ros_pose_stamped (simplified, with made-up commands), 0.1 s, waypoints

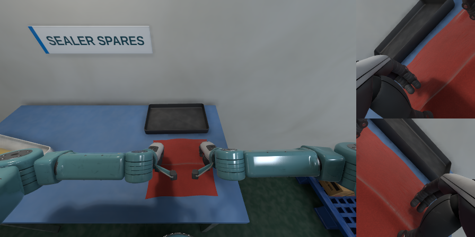R 417 -106 827, 1 0 -100, 100 9 1, 46, tips 15 16 124, 21 77 125, 4 77 125. L 412 77 828, 1 0 -100, -100 5 -1, 44, tips 15 -17 124, 21 -76 125, 4 -77 125. Base. Head 0 46. Camera 155 0 1346, 70 0 -72, 0 -100 0
right_pose: {position: {x: 0.4167, y: -0.1059, z: 0.8269}, orientation: {x: 0.676, y: 0.737, z: 0.002, w: 0.002}}
right_gripper: {position: 0.0460}
right_thumb: {thumb_x: 0.0153, thumb_y: 0.0159, thumb_z: 0.1242}
right_index: {index_x: 0.0209, index_y: 0.0768, index_z: 0.1252}
right_middle: {middle_x: 0.0039, middle_y: 0.0770, middle_z: 0.1250}
left_pose: {position: {x: 0.4117, y: 0.0767, z: 0.8275}, orientation: {x: -0.689, y: 0.725, z: -0.002, w: 0.002}}
left_gripper: {position: 0.0441}
left_thumb: {thumb_x: 0.0150, thumb_y: -0.0175, thumb_z: 0.1240}
left_index: {index_x: 0.0211, index_y: -0.0763, index_z: 0.1251}
left_middle: {middle_x: 0.0039, middle_y: -0.0769, middle_z: 0.1250}
base: {forward: 0.0000, left: 0.0000, turn_left: 0.000}
head: {pan: 0.001, tilt: 0.802}

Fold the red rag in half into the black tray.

right_pose: {position: {x: 0.4166, y: -0.1058, z: 0.8199}, orientation: {x: 0.675, y: 0.737, z: 0.002, w: 0.003}}
right_gripper: {position: 0.0405}
right_thumb: {thumb_x: 0.0153, thumb_y: 0.0217, thumb_z: 0.1242}
right_index: {index_x: 0.0209, index_y: 0.0743, index_z: 0.1252}
right_middle: {middle_x: 0.0036, middle_y: 0.0761, middle_z: 0.1250}
left_pose: {position: {x: 0.4106, y: 0.0767, z: 0.8215}, orientation: {x: -0.689, y: 0.725, z: -0.002, w: -0.002}}
left_gripper: {position: 0.0443}
left_thumb: {thumb_x: 0.0148, thumb_y: -0.0159, thumb_z: 0.1250}
left_index: {index_x: 0.0211, index_y: -0.0747, index_z: 0.1251}
left_middle: {middle_x: 0.0039, middle_y: -0.0775, middle_z: 0.1250}
base: {forward: 0.0000, left: -0.0005, turn_left: 0.000}
head: {pan: 0.017, tilt: 0.806}
